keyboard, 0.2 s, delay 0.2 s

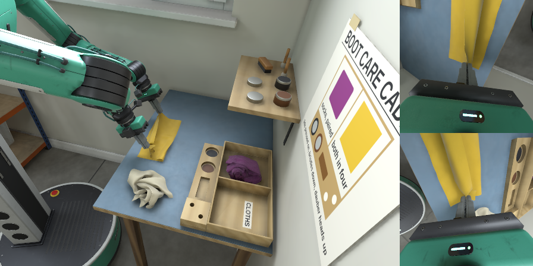R -171 677 671, 48 87 -11, 86 -49 -16, 1. L -145 668 897, 47 88 -11, -86 48 17, 2. Base. Camera 731, 5 66 75, 100 -7 0

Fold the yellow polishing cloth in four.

R> f1 x1 L> x2
